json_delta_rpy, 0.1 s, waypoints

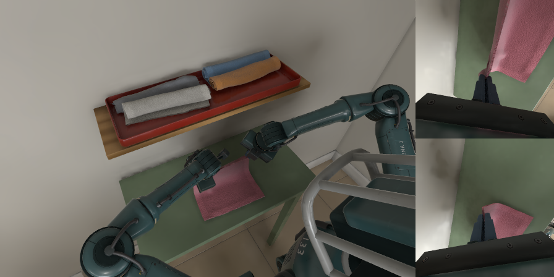R 479 -54 136, 41 0 -91, -79 -51 -35, 3. L 475 159 133, 41 0 -91, -91 1 -41, 4. Base. Camera 53 316 836, 60 -29 -75, -44 -90 -1

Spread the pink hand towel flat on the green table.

{"right": {"position": {"x": 33.4, "y": -1.7, "z": -32.7}, "rotation": {"roll": 0.1, "pitch": 3.6, "yaw": 0.0}}, "left": {"position": {"x": 32.6, "y": 1.0, "z": -33.0}, "rotation": {"roll": 0.2, "pitch": 3.8, "yaw": 0.3}}, "base": {"forward": 0.0, "left": 0.2, "turn_left": 0.0}}
